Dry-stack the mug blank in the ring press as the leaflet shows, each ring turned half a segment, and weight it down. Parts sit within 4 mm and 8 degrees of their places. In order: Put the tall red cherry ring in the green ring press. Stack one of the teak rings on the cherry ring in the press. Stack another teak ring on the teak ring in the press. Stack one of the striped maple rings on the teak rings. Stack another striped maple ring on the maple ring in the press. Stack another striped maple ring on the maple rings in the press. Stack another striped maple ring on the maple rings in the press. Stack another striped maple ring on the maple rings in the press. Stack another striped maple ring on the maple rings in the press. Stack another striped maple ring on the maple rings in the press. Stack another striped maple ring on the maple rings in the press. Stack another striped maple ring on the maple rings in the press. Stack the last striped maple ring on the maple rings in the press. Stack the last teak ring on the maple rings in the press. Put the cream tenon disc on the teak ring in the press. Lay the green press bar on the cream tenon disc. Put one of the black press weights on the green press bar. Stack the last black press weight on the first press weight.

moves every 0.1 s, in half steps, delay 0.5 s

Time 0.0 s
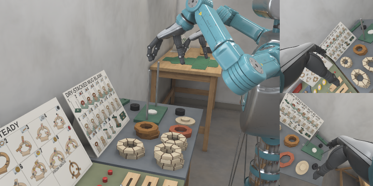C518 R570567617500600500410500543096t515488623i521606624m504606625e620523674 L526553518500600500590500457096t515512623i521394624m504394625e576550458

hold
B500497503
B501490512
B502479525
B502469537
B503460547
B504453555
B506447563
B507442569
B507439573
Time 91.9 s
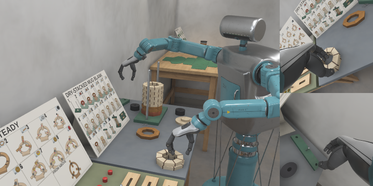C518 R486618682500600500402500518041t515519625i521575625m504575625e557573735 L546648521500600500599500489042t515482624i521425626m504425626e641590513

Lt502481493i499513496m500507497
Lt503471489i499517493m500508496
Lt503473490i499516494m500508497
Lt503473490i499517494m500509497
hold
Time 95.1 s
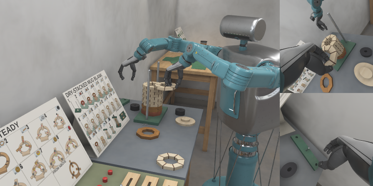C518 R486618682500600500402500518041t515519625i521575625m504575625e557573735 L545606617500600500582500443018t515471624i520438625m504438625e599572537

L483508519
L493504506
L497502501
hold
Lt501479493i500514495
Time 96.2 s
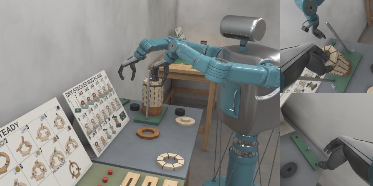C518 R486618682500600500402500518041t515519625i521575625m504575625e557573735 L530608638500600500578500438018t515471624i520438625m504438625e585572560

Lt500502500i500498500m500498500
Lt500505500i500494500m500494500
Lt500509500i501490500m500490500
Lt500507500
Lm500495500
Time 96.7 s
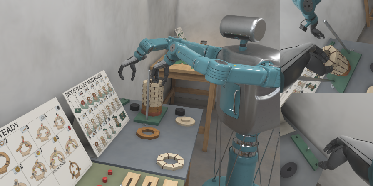C518 R486618682500600500402500518041t515519625i521575625m504575625e557573735 L530610637500600500577500436022t515473624i520436625m504436626e585574560

hold
hold
L501478498
L502458490
L508462458e516480470
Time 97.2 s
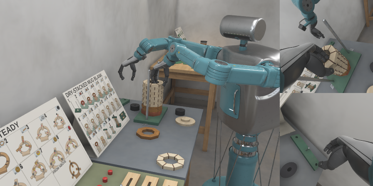C518 R486618682500600500402500518041t515519625i521575625m504575625e557573735 L530611638500600500577500436039t515481624i521426625m504427626e585574560

L514482423e529492439
L517504402e538510423
L516520398e543522423
L516532400501498498500e548526425
L516536400500494500500
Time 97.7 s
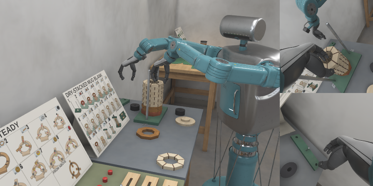C518 R486618682500600500402500518041t515519625i521575625m504575625e557573735 L531606637500600500577500436042t515482624i521425625m504425626e586572559

L516540400498490499500
L513540401498488499500
L512542403501488498500
L511544405501486498500
L511546405498484499500e557518460
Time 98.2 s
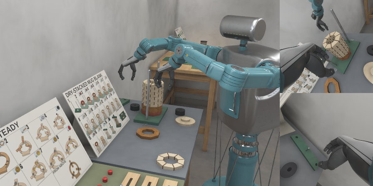C518 R486618682500600500402500518041t515519625i521575625m504575625e557573735 L535609610499600501578501437042t515482624i521425625m504425626e596575540

L511546405498484499500e560514463
L512546403500484500500e558516469
L512548403500484500500e559518471
L511548405500484500500e554516476
L511546405500484500500
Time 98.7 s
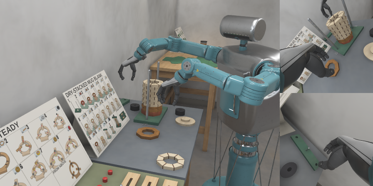C518 R486618682500600500402500518041t515519625i521575625m504575625e557573735 L539620584500600501585501447042t515482624i521425625m504425626e611582525

L512544403500484500500
L512544403498484499500
L512544403498486499500
L514542403500488500500
L512540407500490500500
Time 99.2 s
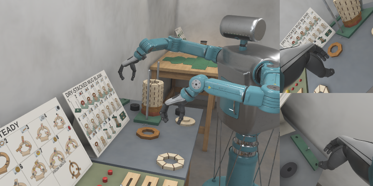C518 R486618682500600500402500518041t515519625i521575625m504575625e557573735 L541631561500600501591501458042t515482624i521425625m504425626e627587517

L512538413500490500500
L509532430
L508524447500496500500
L505516469
L502510486
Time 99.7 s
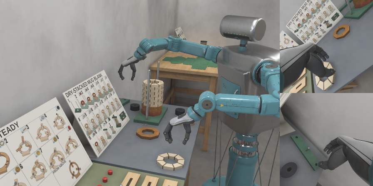C518 R486618682500600500402500518041t515519625i521575625m504575625e557573735 L545644532500600501596500472042t515482624i521425625m504425626e638590513

Le498494499
hold
hold
hold
L501518498t500497500i500503500m500503500
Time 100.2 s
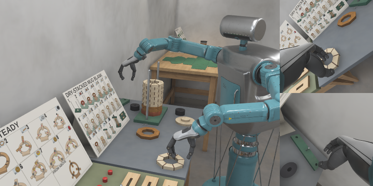C518 R486618682500600500402500518041t515519625i521575625m504575625e557573735 L547651518500600501597500476042t515482624i521425625m504425626e641593513

L501532498t500492500i500508500m500509500
L501530498t500488500i500512500m500513500
L500520500t500489501i500512500m500511500
L500510500t500492501i500505500
Lt501497499i500502499m500502499
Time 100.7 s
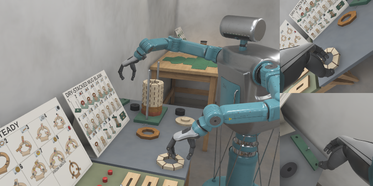C518 R486618682500600500402500518041t515519625i521575625m504575625e557573735 L547651518500600501597500476042t515482624i521425625m504425626e640592513

Lt502486495i499508497m500505497
Lt503478492i499514495m500508496
Lt502479493
Lt502477492i500515495m500509497
Lt502476491
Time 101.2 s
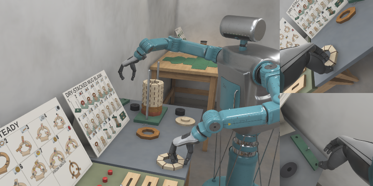C518 R486618682500600500402500518041t515519625i521575625m504575625e557573735 L547657518500600501597500476021t515473625i521437626m504437626e640594513

hold
L500498500t502478492i499514495m501508497
L499488502
L499472508
L495458531
L493450556t502479493
L490450578
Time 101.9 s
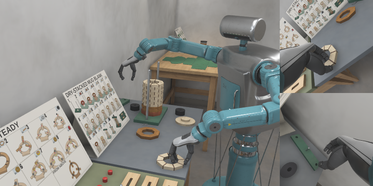C518 R486618682500600500402500518041t515519625i521575625m504575625e557573735 L547657517500600501597500476018t515471624i522438625m504437625e640594513

L488452591
L492452597500502500500e479484504
L494452598e476482505
L499452598
L501452597t502480493i499513496
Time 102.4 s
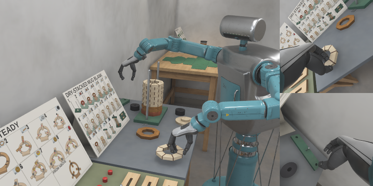C518 R486618682500600500402500518041t515519625i521575625m504575625e557573735 L547649524500600501597500476018t515471624i521438625m504437625e640592513

L504450596500502500500
L504450596
L506450595
L506448595502502501500e449474521
L508448595
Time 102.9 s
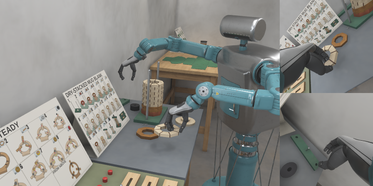C518 R486618682500600500402500518041t515519625i521575625m504575625e557573735 L545637549500600500597500475018t515471624i521438625m504437625e635588514

L508448595
L506448595500502500500
L505450594t502481494i499512496m500507497
L503452597
L499454598e435462563
